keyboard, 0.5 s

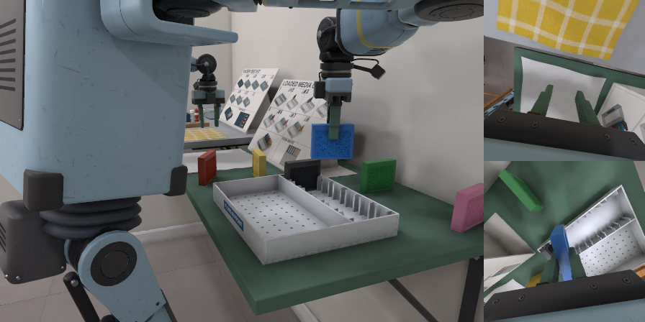R 204 142 754, 0 100 1, -8 1 -100, 19. L -120 194 1218, 0 100 -1, 94 0 34, 44. Base. Camera 308, 0 27 96, 100 1 0

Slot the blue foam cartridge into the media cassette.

R> a35 f10 w7 q22 x19
